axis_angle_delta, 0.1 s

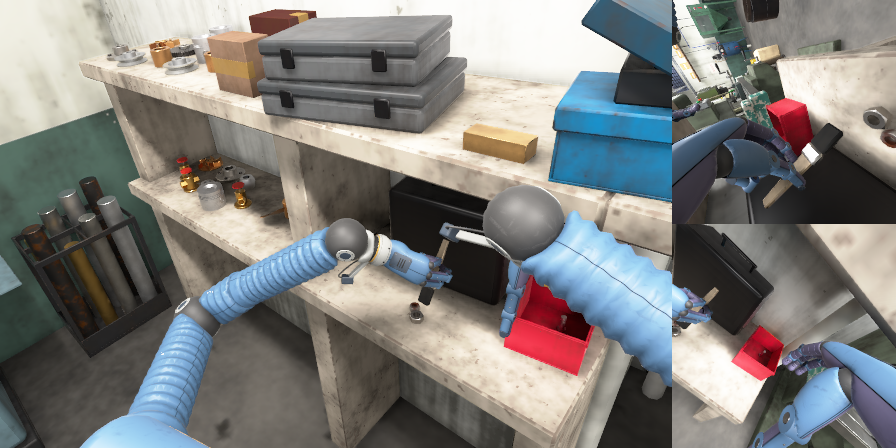R 632 -42 295, 0 0 -100, 100 0 0, 116, tips 15 -27 139, 23 111 142, 6 111 142, -11 111 137. L 762 221 151, 86 1 -51, 6 99 13, 15, tips 15 -27 145, 24 -58 142, 6 -56 142, -9 -36 57. Camera 98 -236 816, 54 63 -55, 71 -70 -10

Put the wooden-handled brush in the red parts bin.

right position: 0.0 0.0 0.0; rotation: 0.71 -0.70 0.06 0.1
left position: 0.7 -4.9 2.1; rotation: -0.14 0.96 0.22 2.4; gripper: 0.1; thumb: 0.1 -2.1 -0.1; index: -0.2 1.1 -0.4; middle: 0.0 1.0 -0.5; ring: 0.0 0.0 0.0
